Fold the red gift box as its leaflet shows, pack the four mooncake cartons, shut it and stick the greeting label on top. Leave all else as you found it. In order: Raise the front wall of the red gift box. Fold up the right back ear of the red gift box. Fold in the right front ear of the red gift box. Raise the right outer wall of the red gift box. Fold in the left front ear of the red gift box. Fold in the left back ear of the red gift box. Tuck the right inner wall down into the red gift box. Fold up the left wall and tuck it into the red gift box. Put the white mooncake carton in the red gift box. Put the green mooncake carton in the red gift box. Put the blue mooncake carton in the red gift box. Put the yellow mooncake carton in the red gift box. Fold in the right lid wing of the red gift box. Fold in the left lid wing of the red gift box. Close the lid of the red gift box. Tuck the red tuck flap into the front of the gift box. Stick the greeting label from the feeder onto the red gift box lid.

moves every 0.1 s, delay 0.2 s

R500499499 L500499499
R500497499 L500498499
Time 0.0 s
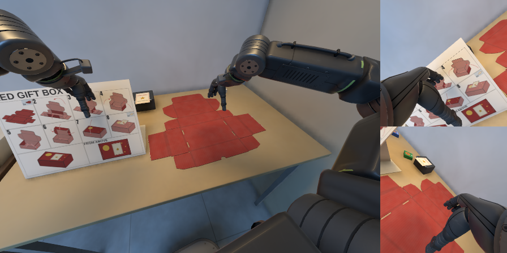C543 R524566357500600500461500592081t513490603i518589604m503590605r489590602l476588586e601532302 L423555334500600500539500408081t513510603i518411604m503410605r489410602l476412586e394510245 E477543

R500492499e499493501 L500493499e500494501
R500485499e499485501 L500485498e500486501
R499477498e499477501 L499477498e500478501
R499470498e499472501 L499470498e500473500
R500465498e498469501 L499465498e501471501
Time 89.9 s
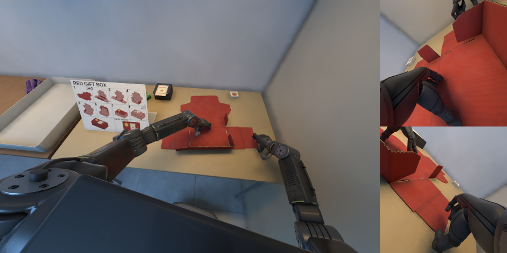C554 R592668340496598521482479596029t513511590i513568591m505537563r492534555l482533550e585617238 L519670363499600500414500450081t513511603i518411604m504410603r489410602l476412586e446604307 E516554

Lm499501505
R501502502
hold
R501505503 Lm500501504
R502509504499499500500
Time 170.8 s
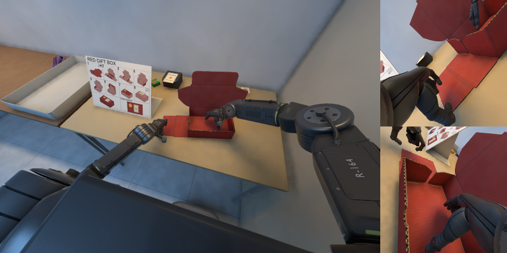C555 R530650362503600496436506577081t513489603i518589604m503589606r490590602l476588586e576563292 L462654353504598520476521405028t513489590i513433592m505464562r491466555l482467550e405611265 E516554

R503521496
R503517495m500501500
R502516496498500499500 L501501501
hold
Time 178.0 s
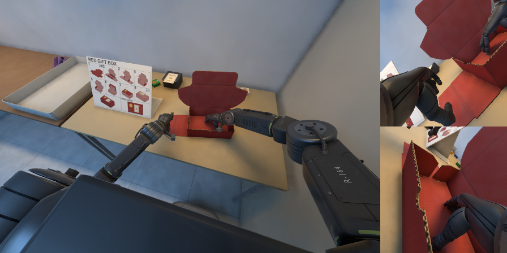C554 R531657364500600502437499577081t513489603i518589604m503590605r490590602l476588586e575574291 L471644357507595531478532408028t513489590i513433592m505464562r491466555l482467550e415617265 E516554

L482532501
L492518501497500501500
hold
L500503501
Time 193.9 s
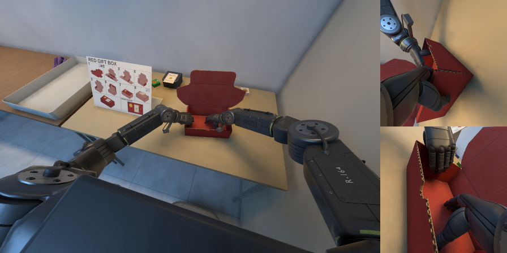C554 R531657363501600500436500577081t513490603i518589604m504588605r490590602l476588586e575574291 L494651365502588547400500505007t513469602i518450604m502450605r490447602l476450591e418605296 E516554

L502498501500500500500l501502500
Lt504473486m500511496
Rm493510500 Li498512495m501512495
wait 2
Rm493510500 L502504501500498502500
L502508502500497505500
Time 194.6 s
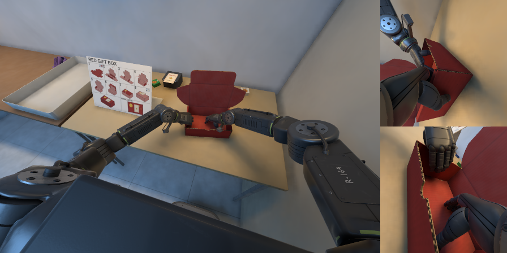C554 R531657363501600500436501577081t513490603i518589604m503588605r490590602l476588586e576574291 L494651365502588547400500505004t513468603i517452604m503451606r489450601l476450592e419605297 E516554

L503512502500496507500
L503516502500496507500
L503519502500496506500t506472485i501512496l500502499
Rm494508501 L502522502499497505500t506473486i501514494r500502500l501502500
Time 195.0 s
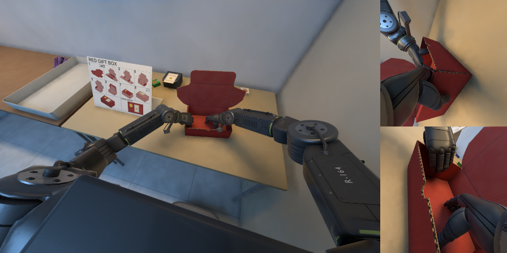C554 R531657363501600500436501577081t513490603i518589604m503590604r490590602l476588586e575574292 L494652366498588548400496503004t512468603i516452604m503452606r489450601l476451592e420606297 E516554

hold
Rm495507502 L501516503
hold
Rm496506501
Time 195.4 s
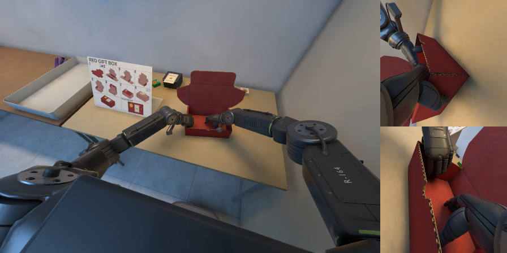C554 R531657363501600500436501577081t513490603i518589604m502590604r490590602l476588586e575575293 L494654366492587549400491499004t509469603i519453604m503452605r489451601l477452592e422607298 E516554

hold
hold
Rm496506501 L501506503t504485494i498507497m501505498
L501500503t500499500i500500501m500501500r500499500l500499500
Rm496506501 L501498503t500501500i500499500m500499500
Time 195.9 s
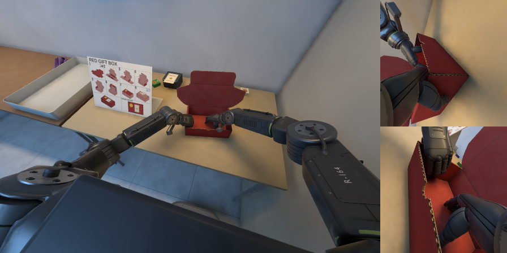C554 R531657364501600500436501577081t513490603i518589604m502590605r490590602l476588586e575575293 L494654366492587548400491500004t509469603i519454604m503452605r489451601l477452592e422607298 E516554

Rm496507501 L502497503t500501500i501499500m500498500r500498500l500498500
L503497503t500501499i501498499m500498499r500497500l500497500
L503497504499500501500t500502500i500498500m500498500r500497500l500497500
L502492505494500499500t502508501i500490501m500491500r500492501l499490500
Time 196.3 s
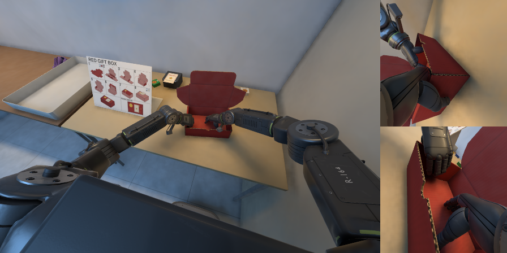C554 R531657363501600500436500577081t513490603i518589604m503589605r490590602l476588586e576574292 L494653365491587548400490500009t509472603i520451604m503450605r489449601l477451592e422606297 E516554

L499486508488501496500t503509501i499491501r500494501l500490500
Rm495508501 L497481510483502494500t503508501i498494501r500495501
L496479510482502492500t502503500i498498500r500498500
L498474509485502493500t501500500
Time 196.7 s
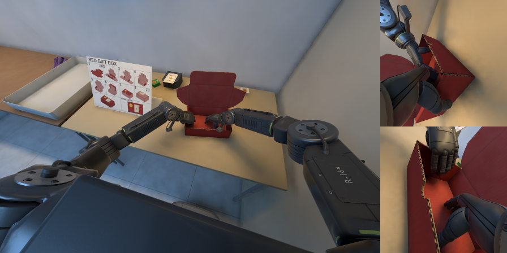C554 R531657363501600500436501577081t513490603i518589604m504589605r490590602l476588586e575574292 L494650366493591541400492501025t511480604i519442605m503442605r489442602l476441592e422605299 E516554

Rm495509501 L499471507489501495500
L502469505493501498500
L506471504
L512481503
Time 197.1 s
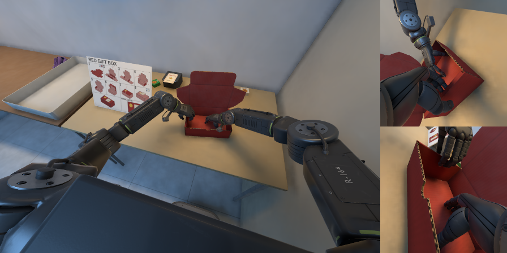C554 R531657363501600500436501577081t513490603i518589604m504589605r490590602l476588586e575574292 L494641367500596527400499503027t512481604i518442605m503441605r489441602l477439592e422601304 E516554

Rm495509500 L517493502
L515506502
L509514503
Rm495509500 L504517503
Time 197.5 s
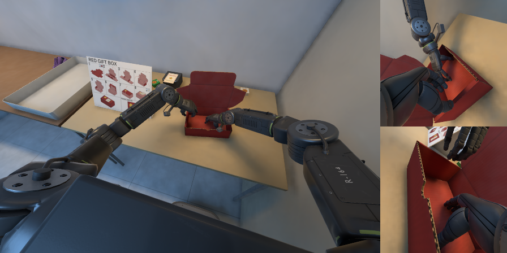C554 R531657363501600500436501577081t513490603i518589604m504589605r490590602l476588586e575574292 L498634367501597525400500504027t512481604i518442605m503441605r489441602l477439592e424599307 E516554

L501516503
Rm495509500 L500514503
L500514503t500499501
L500514504
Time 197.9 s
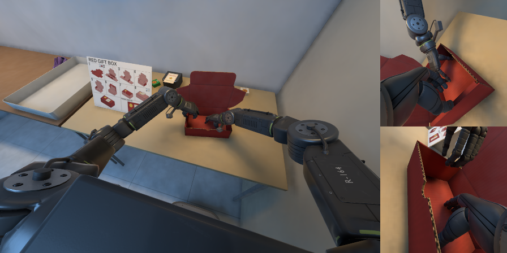C554 R531657363501600500436501577081t513490603i518589604m503590605r490590602l476588586e575574292 L499637367501597525400500504027t512481604i518442605m503441605r489441602l477439592e426600307 E516554

L500514505t502500501
Lt503500501
Lt504500501
Rm496506501 Lt505499501
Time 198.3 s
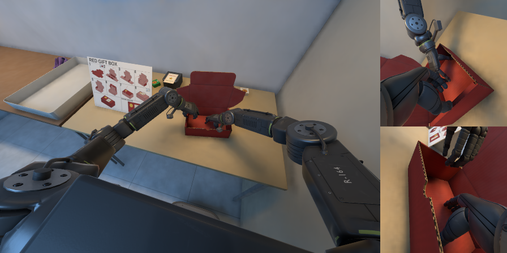C554 R531657364501600500436501577081t513490603i518589604m503592604r490590602l476588586e575575293 L499638367500597526400499503026t510480604i518442605m503441605r489441602l477439592e426600308 E516554

hold
R501511501t500505501i500495501m500495501r500495500l501496502 L499510505t505507501i500493500m500494500r500493500l500493500
R501501501t500510501i500490501m500488501r500490500 L499502505t506514501i500487500m500488500r500489500l500488500
R501486501t500510502i500494501m500493501r500493500l500496502 L499493505t506523500i500483500m500484500r500487501l501486499
R501467500t500522503i500489502m500488502r500495500l500496502 L499484503t505526499i500485500m500485500r500486500l501489498
R502450497t501533498i500482501m500485501 L500479499t500516499i500491500r500489500
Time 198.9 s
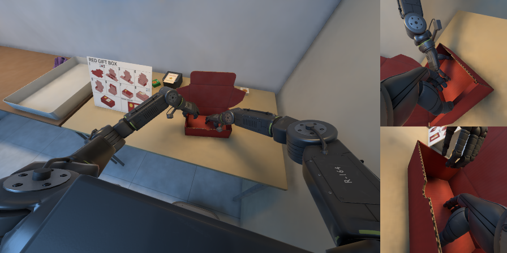C554 R531657363502600499436502577080t513494604i518584605m503590604r490585602l477585588e575574292 L499638367499597525400498503035t513484604i518436605m503436605r489435602l477433592e426600307 E516554

R500439495t501533496i500482500m500488500 Lt497502500l500497499
R500447494t499484498i500507499m500500499l500501500 L500490495t496495500
R500466497t499485500i500501499m500493500r500488500l500493502
Rt499480500i500506499m500499500r500494500l500494502
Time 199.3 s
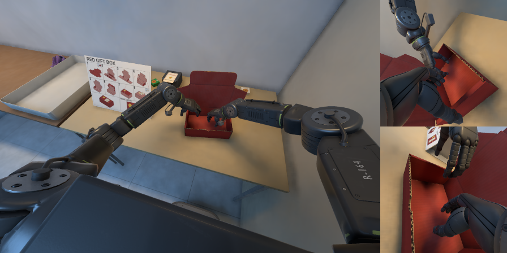C555 R531644360504600495437507577032t514526605i518566607m503574605r490580602l477581589e579562290 L499633365500597524400499504072t516506604i518421605m503421605r489421602l478422590e424598304 E516554

Rt500489499i500506499m500504500r500502500l500501500 Lt499499500
Rt500490499l499506498
hold
L500500498
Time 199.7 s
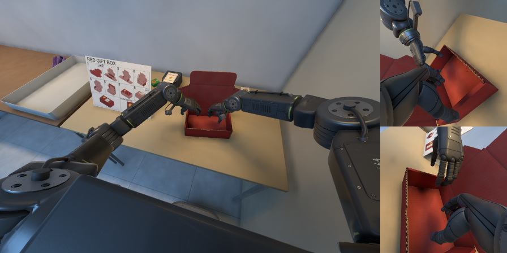C555 R531636360505600494437508577054t513506605i518573606m503573605r490574603l477574592e581556290 L499632365501597524400500504067t513501604i518421605m503421605r489420602l477421590e424598305 E516554

hold
L500500498
L500500497
R501500498
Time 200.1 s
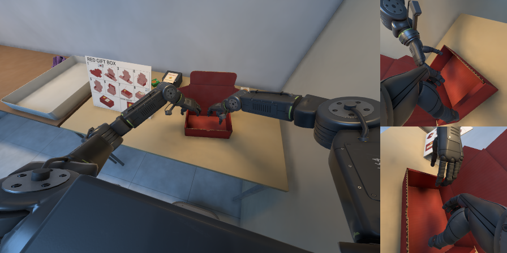C555 R531636360505600494437508577067t513500604i518579606m503579605r490579602l476580590e581556291 L499632365501597524400500504067t513501604i518421605m503421605r489420602l477421590e424598305 E516554

hold
hold
R500500498
hold
L500499498
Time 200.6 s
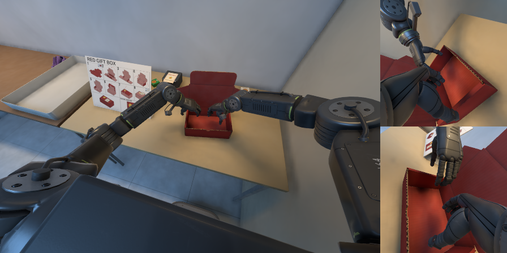C555 R531636360505600494437508577067t513500604i518579606m503579605r490579602l476580590e582556290 L499632365501597524400500504067t513501604i518421605m503421605r489420602l477421590e424598305 E516554

R491492490 L491489494
R479481477e504480499 L477475488
R468471466e504472499 L465462483e480492497
R462466459 L459456480e455473493
R461465458 L457454479e451466493
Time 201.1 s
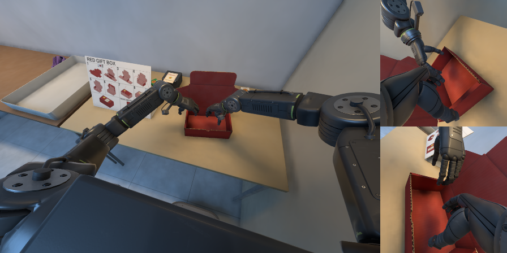C555 R527633356505600494437508577067t513500604i518579606m503579605r490579602l476580590e582554290 L495628363501597525400500504067t513501604i518421605m503421605r489420602l477421590e421597304 E516554

R461465458 L457454479e448456493
R461466457e498481499 L467464483e462464493
R461466457e498488499 L481478489e478477496
R470473467
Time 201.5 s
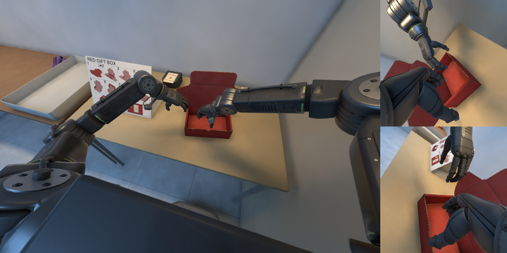C555 R515622344505600494437507577067t513500604i518579606m503579605r490579602l476580590e582542290 L481613357501597525400500504067t513501604i518421605m503421605r489420602l477421590e406588301 E516554

R483483480
hold
hold
hold
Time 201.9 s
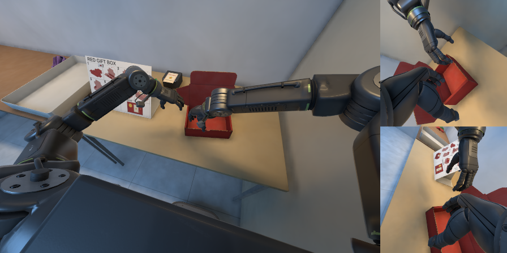C555 R506614335505600494437507577067t513500604i518579606m503579605r490579602l476580590e582538290 L478610355501597525400500504067t513501604i518421605m503421605r489420602l477421590e401582300 E516554

L500499498
R500499498 L500498498
R501494498e499495500 L500493499e501494500
R501485499e499487500 L500485499e501486501
R501476499e500478500 L501476499e501479501
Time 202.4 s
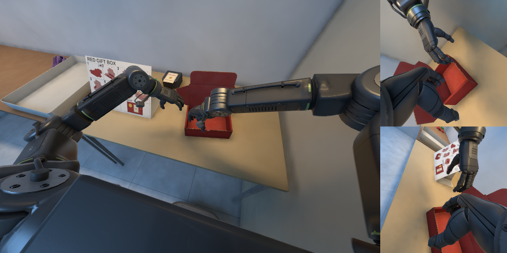C555 R506614334505600494437508577067t513500604i518579606m503579605r490579602l476580590e582538290 L478610355501597524400500504067t513501604i518421605m503421605r489420602l477421590e400582300 E516554

R501468499e500473500 L501468498e501474502
R501469498e500472500 L501468498e501473502
R501470498e500473500 L501470499e501474501
R500473499e499475501 L500473499e501474501
